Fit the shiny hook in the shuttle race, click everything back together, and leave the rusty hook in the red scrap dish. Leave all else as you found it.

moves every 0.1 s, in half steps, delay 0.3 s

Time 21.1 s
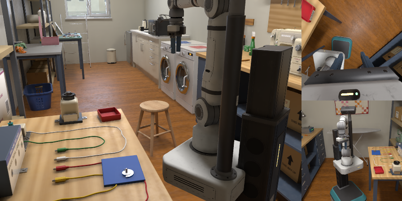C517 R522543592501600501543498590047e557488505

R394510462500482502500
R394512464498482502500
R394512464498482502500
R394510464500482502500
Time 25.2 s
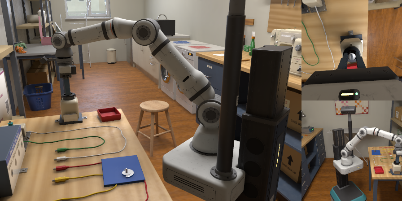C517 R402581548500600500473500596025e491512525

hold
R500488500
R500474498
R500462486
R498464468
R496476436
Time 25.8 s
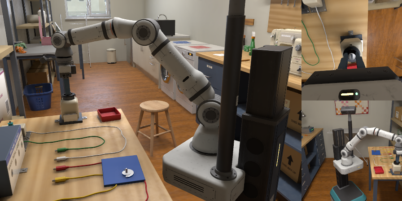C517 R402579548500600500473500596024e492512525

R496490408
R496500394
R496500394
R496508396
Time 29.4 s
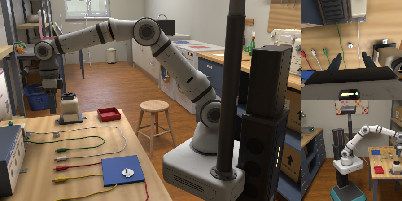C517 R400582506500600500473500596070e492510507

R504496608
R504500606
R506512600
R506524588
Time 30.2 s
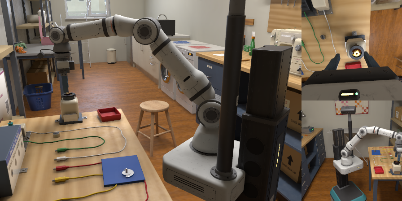C517 R402575546500600500473500596076e492512524

hold
R500500500500500500469
hold
hold
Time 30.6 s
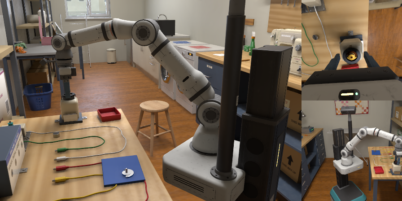C517 R402582548500600500473500596076e491512525

hold
hold
hold
R500498500
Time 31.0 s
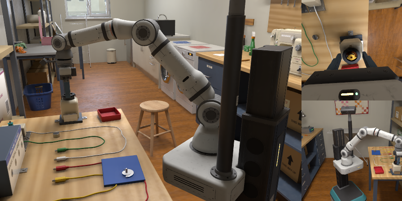C517 R402583548500600500473500596063e491513525

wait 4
R500496500
hold
hold
R500484500
R500470500500502500500
R506452492500512500500
R512452478500524500500
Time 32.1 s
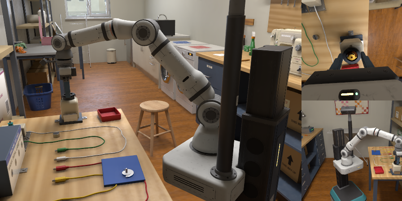C517 R402583548500600500473500596057e491513525

R526464448500536500500
R540484420500544500500
R546496406500548498500
R548502404500548498500
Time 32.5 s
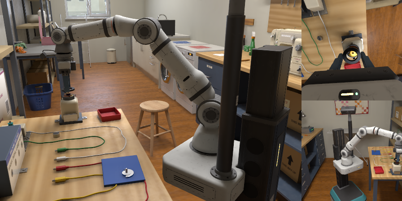C517 R403575546500600500481500598057e493511524

R546512406500552498500
R544526410500556500500
R538550424500560500500
R530572440498562500500
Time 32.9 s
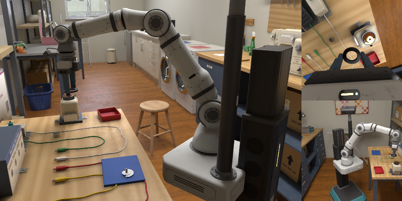C517 R412573528500600500514500599057e503503516

R518590462498560498500
R510598480500554498500
R504598494500546500500
R502588498500536502500
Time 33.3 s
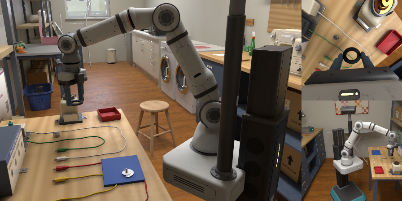C517 R420583512500600500554500584057e509499510

R500570500500520500500
R500554500
R500538500500502500500
R500524502
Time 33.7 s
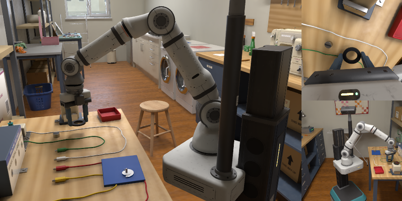C517 R421603509500600500579500561057e504502509

hold
R500504500
hold
hold
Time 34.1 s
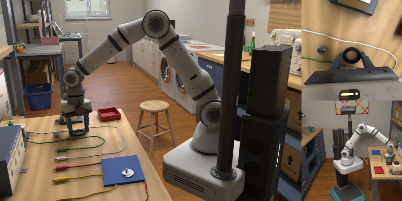C517 R421612509500600500581500558057e500504509

R500500500500498500519
R500498500
hold
hold
hold
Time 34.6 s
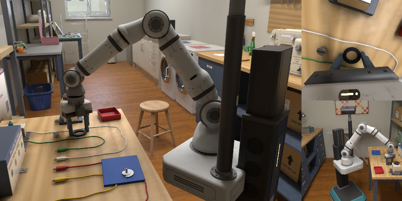C517 R421612509500600500581500559057e500504509

hold
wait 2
R500468500
R500432500500498500460
R502406500500482500500
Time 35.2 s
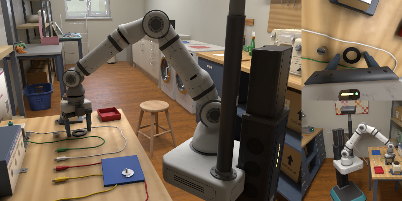C517 R421612509500600500581500559076e500504509

R500398502500464500500
R494396510500450500500
R490398522500442500500
R480412542500438500500
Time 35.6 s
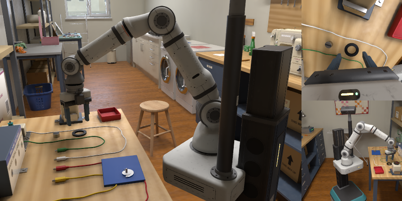C517 R421597509500600500575500566063e505501509

R470430560500436500500
R460456580500440500500
R456476590500444500500
R454490596500448500500
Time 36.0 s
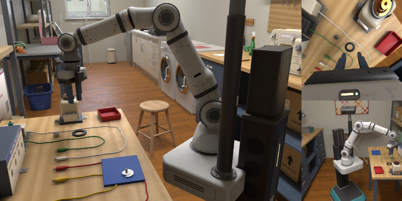C517 R418577516500600500542500591036e509499510

R454500596500448500500
R456512590500448500500
R460522580500452502500
R476538550500466502500
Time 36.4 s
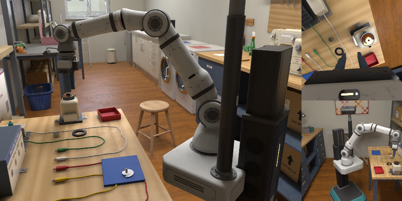C517 R409572535500600500503500600036e501504517

R492548518500482500473
R500534500
hold
hold
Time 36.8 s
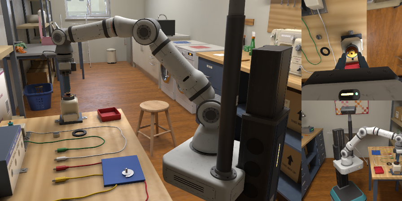C517 R402578549500600499474501596036e492512525

hold
hold
hold
hold
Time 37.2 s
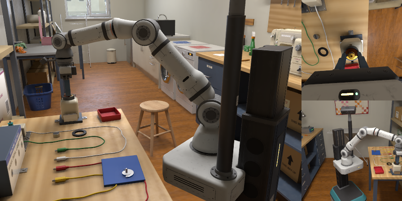C517 R402581548501600500473501596033e491512525

hold
hold
R500484500
R504468498
R520458484
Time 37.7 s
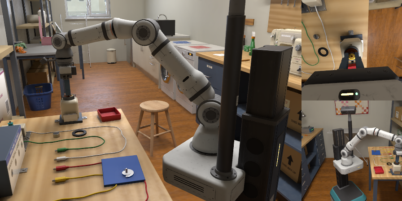C517 R402581548501600500473501596019e491512525

R540458466
R562472446
R578488434
R586498428
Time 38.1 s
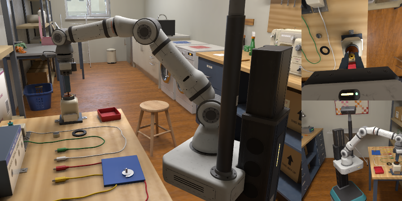C517 R404576547500600500473501596019e493511524

R586500426500500500500
R584506428
R582514430
R576536436
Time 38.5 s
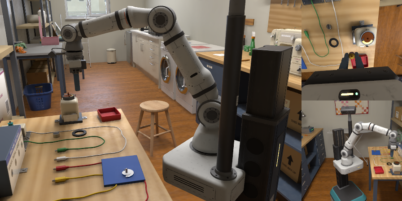C517 R418573534500600500473500596019e509499517

R566560446
R544584462
R526598478
R510602490
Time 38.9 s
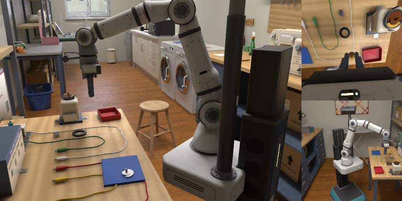C517 R436576520500600500473500596019e525492511

R504596498
R500578500
R500560500
R500542500
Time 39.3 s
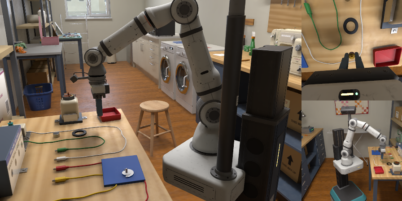C517 R442596514500600500472500596019e524493510

R500526500
R502512500
hold
R500502500
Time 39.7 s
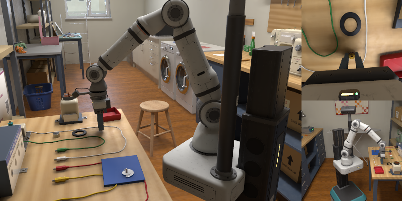C517 R442609514500600500472500596019e517495510

hold
R500502500500500500517
R500500500
R500498500
hold
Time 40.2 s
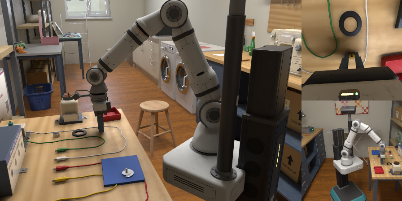C517 R442611514500600500472500596019e516496511

hold
hold
hold
hold
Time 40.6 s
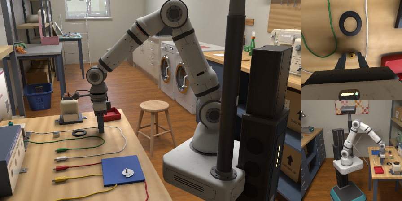C517 R442611514500600500472500596036e516496511

R500468500
R500434500500500500485
R500410500
R498402502
R490398508
R482402516
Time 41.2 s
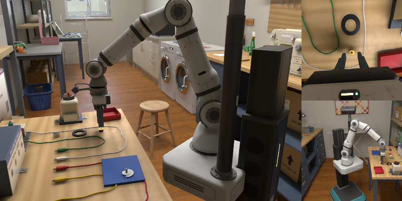C517 R442602514500600500472500596036e520494510

R464416530
R448432544
R434454556
R424476562
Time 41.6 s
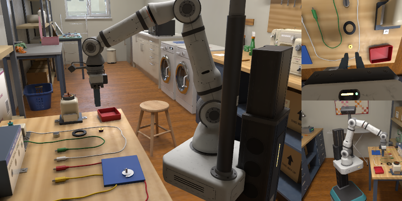C517 R440581516500600500472500596021e527492510

R420492566
R420500568
R422500568
R422502568
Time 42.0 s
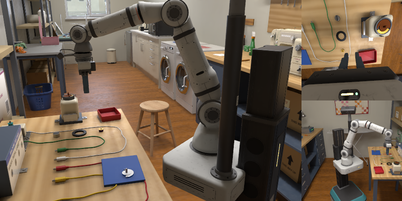C517 R426572528500600500473501596021e518495514

R426512564
R436524554
R460538532
R486546512
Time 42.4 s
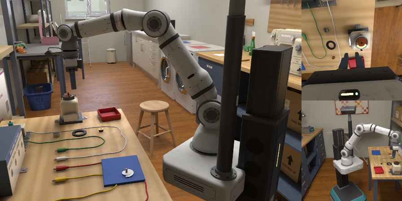C517 R409573542501600500473501596021e501504521

R500532500
hold
hold
R500498500500500500479
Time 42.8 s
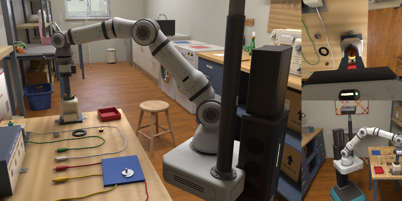C517 R402581548501600500473500596021e491512525

R500500500
hold
hold
hold
hold
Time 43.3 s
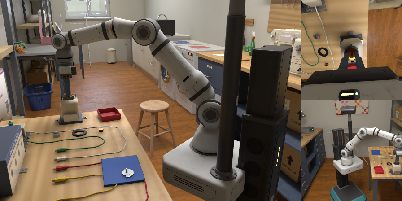C517 R402581548500600500473500596021e491512525

hold
hold
R500484500
R504468500500498500500
R526456502500484500500
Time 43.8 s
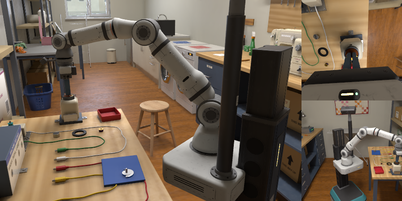C517 R402581548500600500473500596005e491512525

R550458506500470500500
R580472508500464502500
R600488510500462500500
R610496510500460500500
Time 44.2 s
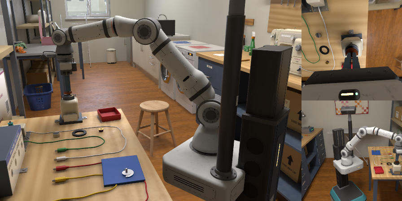C517 R404576548500600500468500595005e494510525

R610500512500458500500
R610502512500458500500
R604506512500460498500
R576530508500464498500
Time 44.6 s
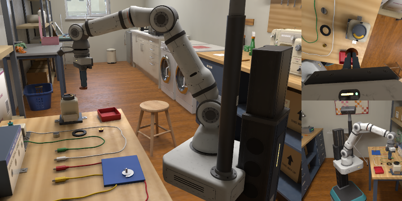C517 R423572550500600500444500583005e511499523

R544556504500470498500
R518566502500482500500
R506558502500494500500
R502534500
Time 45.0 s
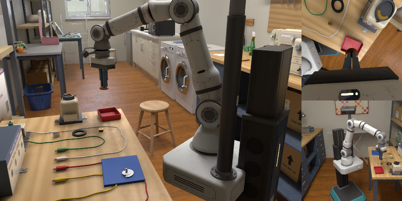C517 R444575553500600500422500563005e527492520

hold
hold
hold
R496530506
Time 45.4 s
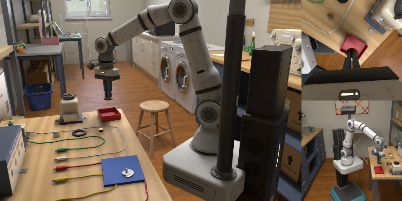C517 R446587553500600500417500556005e526493521

R494560510
R494580512
R498576508
R500560504
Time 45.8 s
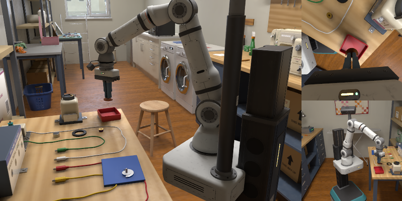C517 R446591553500600500418500557005e523494522

R500542502
R500528500
R500522500
R500512500
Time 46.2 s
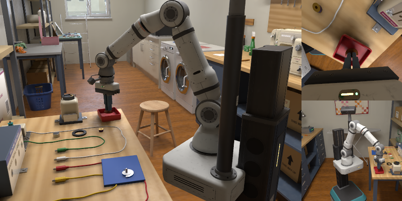C517 R445604555500600500418501557005e518496524

hold
hold
R500502500500500500517
R500500500
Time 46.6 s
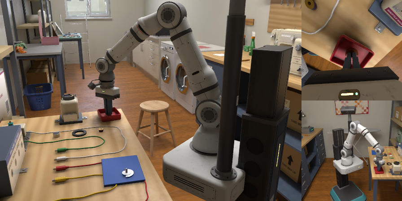C517 R445608555500600500418500557005e516497525

R500498500
hold
hold
hold
hold
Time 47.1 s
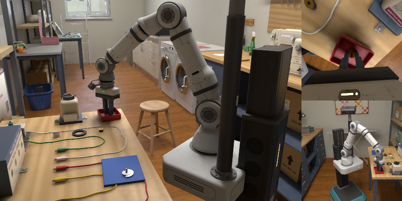C517 R445609555500600500418500557022e516497525

hold
R500466500
R502434494500496500505
R508426470500476500500
R514444442500454500500
R522470416500444500500
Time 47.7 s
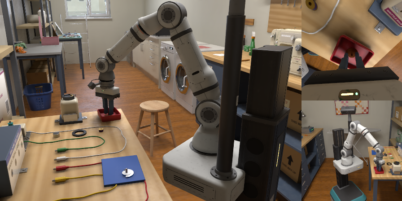C517 R445606555500600500418500557022e517497525

R528488400500446500500
R528498394500448500500
R526500394498448500500
R528500394498448500500
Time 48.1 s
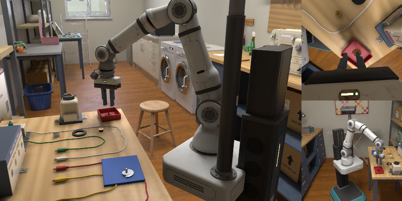C517 R449594542500600500404500528027e528492516

R528500392498448500500
R528500392498448500500
R528500394498448500500
R528500394498448500500
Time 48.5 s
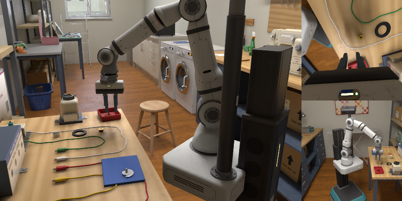C517 R453594522500600500400500495027e534490511

R528500392500448500500
R526500392500448500500
R526500392498448500500
R526500394498448498500
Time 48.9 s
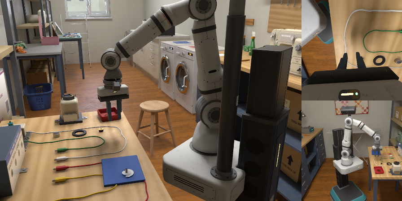C517 R459594500500600500409500458027e540489507

R526500394498448498500
R526500392498448500500
R528500392498448500500
R528500392498448500500
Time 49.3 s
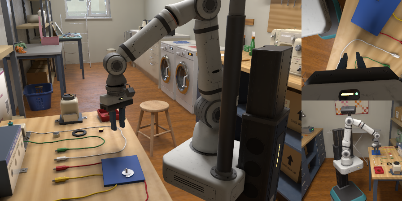C517 R465594477500600501432501427027e541489504

R526502392498448500500
R524500392498448500500
R524504400498450498500
R518522428498464498500
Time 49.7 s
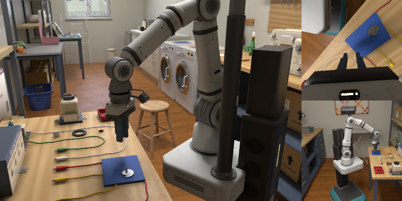C517 R471594455500600501464501407027e539489498

R510536458498480500500
R502528482
hold
R500502500
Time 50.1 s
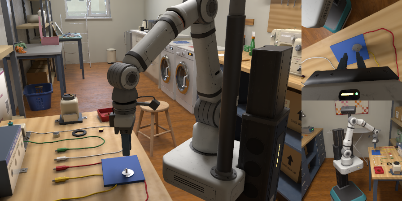C517 R476597434500600501498501400027e535492489

hold
hold
hold
hold
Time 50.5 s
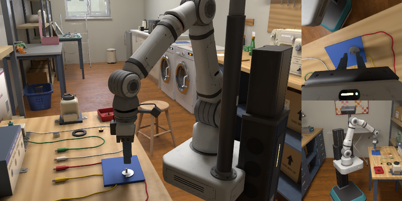C517 R476599433500600500500500400027e534492488

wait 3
R496512494500484500492
R492524488500470500500
R492530486500470500500
R496528492500478500500
R498530496
R500530500
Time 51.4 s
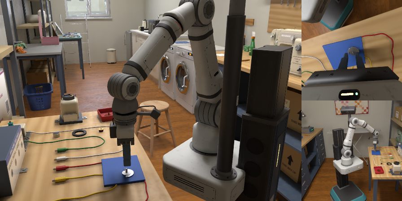C517 R475602432500600500510500401019e532493486

R500520500
R500506500500500500500
hold
R500506500500500498482
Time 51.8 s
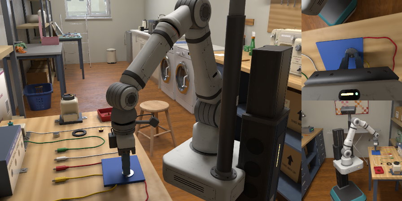C517 R475608431500600500520500402019e529495483

hold
R500506500500500500500
hold
R502506500
